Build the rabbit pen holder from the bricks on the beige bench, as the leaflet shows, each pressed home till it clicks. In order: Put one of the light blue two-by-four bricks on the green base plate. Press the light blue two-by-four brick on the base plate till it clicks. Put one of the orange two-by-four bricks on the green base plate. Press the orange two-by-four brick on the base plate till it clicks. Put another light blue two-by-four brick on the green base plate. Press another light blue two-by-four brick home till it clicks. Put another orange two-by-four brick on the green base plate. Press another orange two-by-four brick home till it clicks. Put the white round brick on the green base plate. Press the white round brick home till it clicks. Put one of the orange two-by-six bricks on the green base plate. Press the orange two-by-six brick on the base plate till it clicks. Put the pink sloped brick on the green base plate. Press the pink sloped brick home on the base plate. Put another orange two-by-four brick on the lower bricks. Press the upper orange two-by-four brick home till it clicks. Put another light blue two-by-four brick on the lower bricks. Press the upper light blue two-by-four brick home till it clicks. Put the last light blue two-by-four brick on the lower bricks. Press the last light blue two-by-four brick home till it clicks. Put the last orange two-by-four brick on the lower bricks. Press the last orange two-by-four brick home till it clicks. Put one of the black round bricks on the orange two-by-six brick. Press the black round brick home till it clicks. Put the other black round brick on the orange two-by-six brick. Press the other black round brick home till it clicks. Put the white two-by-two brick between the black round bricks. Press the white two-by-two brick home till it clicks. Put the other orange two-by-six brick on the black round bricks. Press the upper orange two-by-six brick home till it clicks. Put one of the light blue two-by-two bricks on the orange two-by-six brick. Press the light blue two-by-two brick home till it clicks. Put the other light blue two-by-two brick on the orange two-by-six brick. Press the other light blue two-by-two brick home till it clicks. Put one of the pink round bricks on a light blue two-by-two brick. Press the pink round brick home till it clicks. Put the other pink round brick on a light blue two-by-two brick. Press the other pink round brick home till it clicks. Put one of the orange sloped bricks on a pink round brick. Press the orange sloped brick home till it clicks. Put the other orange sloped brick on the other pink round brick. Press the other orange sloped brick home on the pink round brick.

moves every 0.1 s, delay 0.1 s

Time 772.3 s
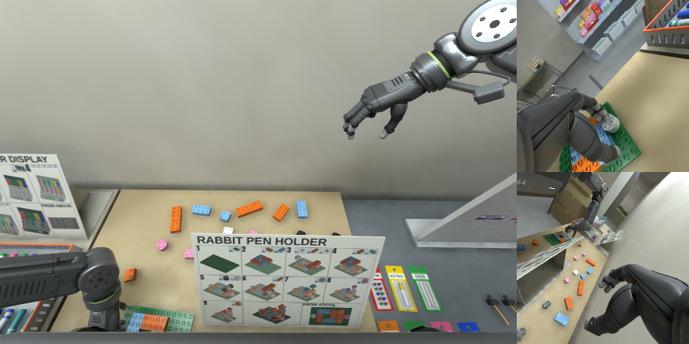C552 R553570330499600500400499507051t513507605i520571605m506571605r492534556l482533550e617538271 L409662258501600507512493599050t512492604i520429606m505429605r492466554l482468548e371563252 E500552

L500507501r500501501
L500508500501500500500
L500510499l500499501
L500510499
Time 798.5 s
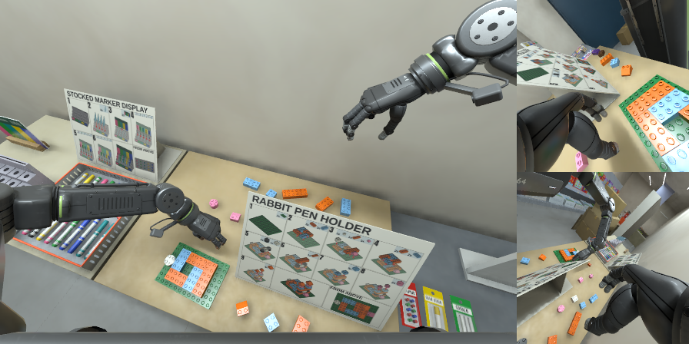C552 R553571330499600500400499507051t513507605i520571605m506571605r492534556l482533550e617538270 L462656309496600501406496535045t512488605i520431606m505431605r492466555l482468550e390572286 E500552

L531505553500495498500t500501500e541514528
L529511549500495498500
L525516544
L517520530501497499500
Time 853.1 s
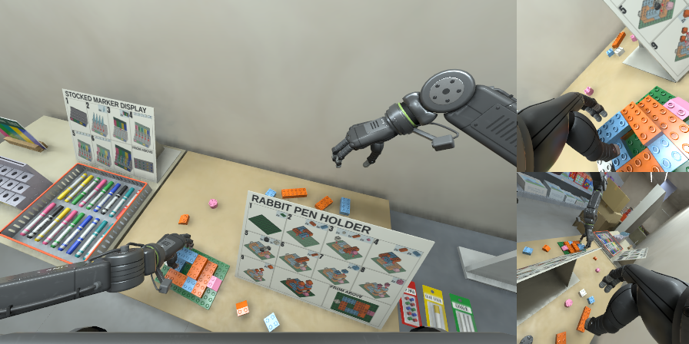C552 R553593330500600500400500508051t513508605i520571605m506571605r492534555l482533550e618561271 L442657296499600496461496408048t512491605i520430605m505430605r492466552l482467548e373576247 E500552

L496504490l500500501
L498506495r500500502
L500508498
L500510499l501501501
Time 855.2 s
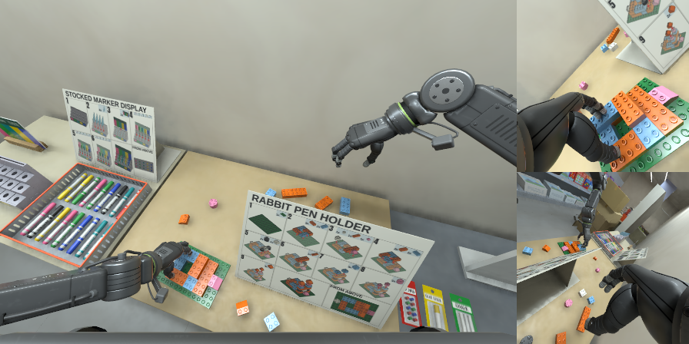C552 R553593330500600500400500508051t513508605i520571605m506571605r492534555l482533550e618561271 L440660291497600493460492409056t512492605i522423606m506423606r492466555l482467550e373576246 E500552

L502484501t501497500i499497499m500498499
L510487513500503500500t501496500i498505500m499508499
L521494527501507500500i498511500m499510499
L531500542501510499500t500499500i499501500m500504500
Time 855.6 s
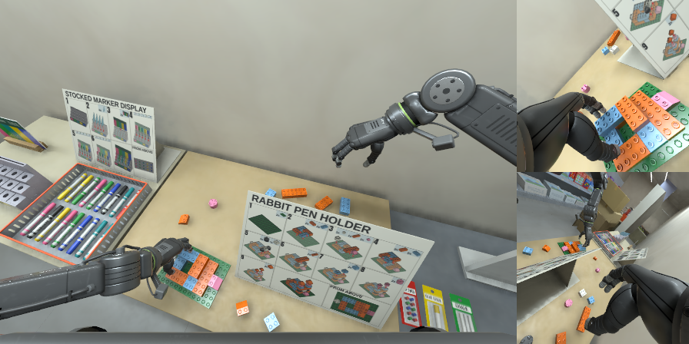C552 R553592330500600500400500508051t513508605i520571605m506571605r492534555l482533550e618561271 L442656294497600492459491409052t513490605i521425606m505425606r492466555l482467550e373575247 E500552

L537502551502512499500t500487498i499504500m500503499r500500499l500500499e523529541
L541502556502514499500t500499500m500502500r499500500l500499500
L542502557502515499500t500502500i500504500m500504500l500500501
L543502557502516498500i500503500r500500501l500500501
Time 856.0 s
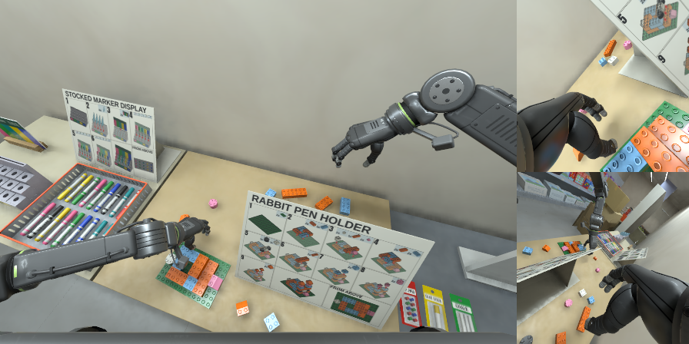C552 R553593330500600500400500508051t513508605i520571605m506571605r492534555l482533550e618561271 L454657310496600494447493416041t513484604i520430606m505430605r491466555l482467550e379584258 E500552

L543502557503516498500
L542502557503516498500
L542502558503516498500
L542502558503516498500
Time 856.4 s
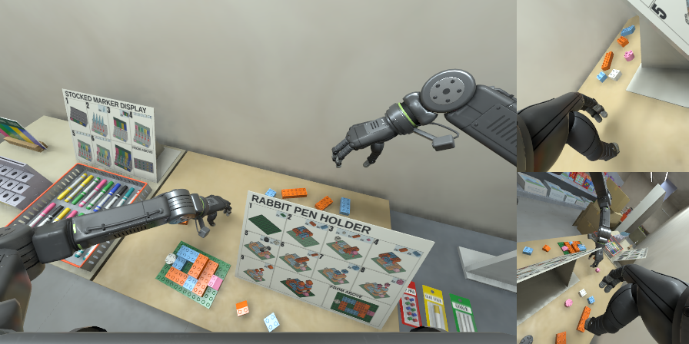C552 R553593330500600500400500508051t513508605i520571605m506571605r492534555l482533550e618561271 L468658329497600496432495427043t513488604i520433606m505432605r492466556l482467550e391590274 E500552

L542502558503516498500
L540502556503514498500
L538502553503513498500
L531502543502510498500
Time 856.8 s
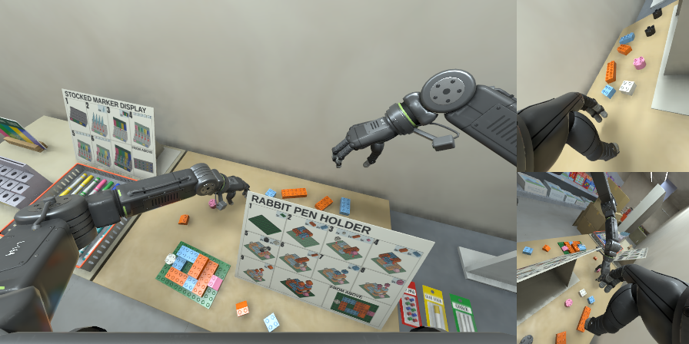C552 R553593330500600500400500508051t513508605i520571605m506571605r492534555l482533550e618561270 L482659348499600498420498440043t513488604i520433606m505432605r492466556l482467550e406590289 E500552

L523501532502507499500
L513500518
hold
hold
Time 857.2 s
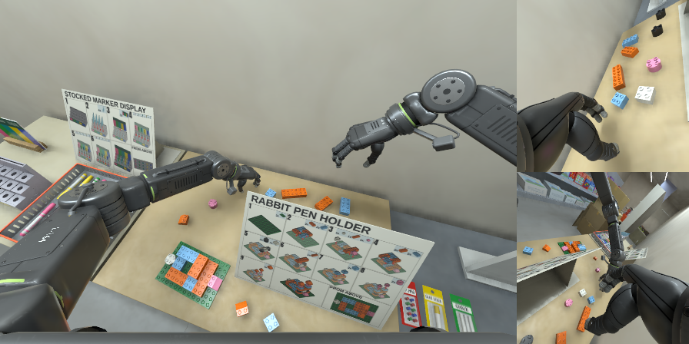C552 R553593330500600500400500508051t513508605i520571605m506571605r492534555l482533550e617560270 L489660358500600500415500447043t513488604i520433606m505432605r492466556l482467550e420590297 E500552

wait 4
L499500499
hold
hold
hold
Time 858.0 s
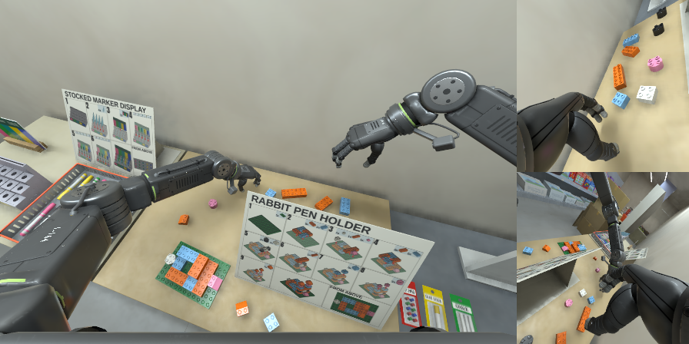C552 R553593330500600500400500508051t513508605i520571605m506571605r492534555l482533550e618561270 L489660359500600500415500447043t513488604i520433606m505432605r492466556l482467550e421590297 E500552

B500501498
B501502490
B503505480
B504508469
B505510459
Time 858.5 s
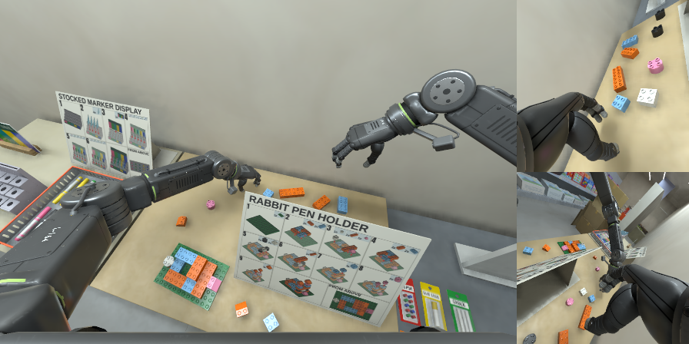C552 R553593330500600500400500508051t513508605i520571605m506571605r492534555l482533550e617561271 L489660359500600500415500447043t513488604i520433606m505432605r492466556l482467550e421590298 E500552

B506512449
L499499498 B507514441
B508516434
B510517429
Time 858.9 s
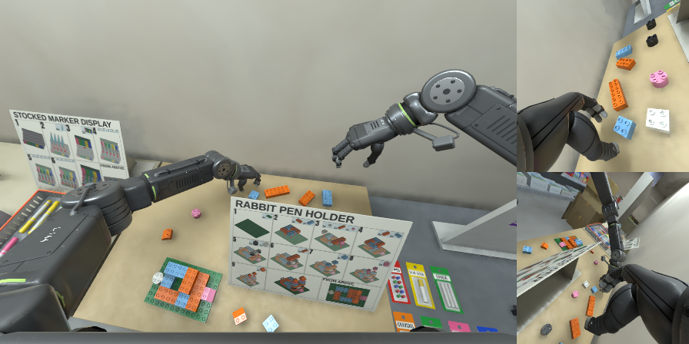C552 R553593330500600500400500508051t513508605i520571605m506571605r492534555l482533550e618561270 L489660359500600500415500447043t513488604i520433606m505432605r492466556l482467550e421590297 E500552

B510518425
B510519422
B510519420
B511519421
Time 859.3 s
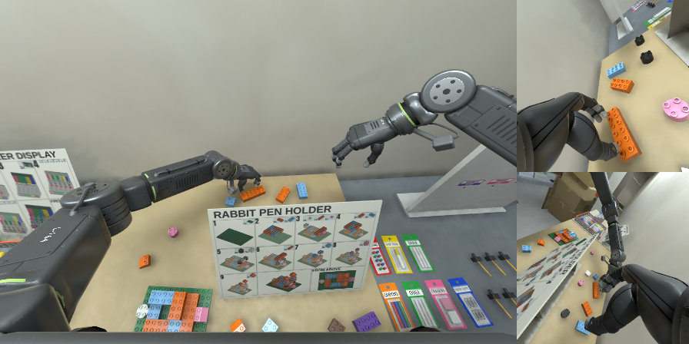C552 R553593330500600500400500508051t513508605i520571605m506571605r492534555l482533550e618561270 L489660359500600500415500447043t513488604i520433606m505432605r492466556l482467550e421590297 E500552

B510518423
B509518427
B509516432
B508515438
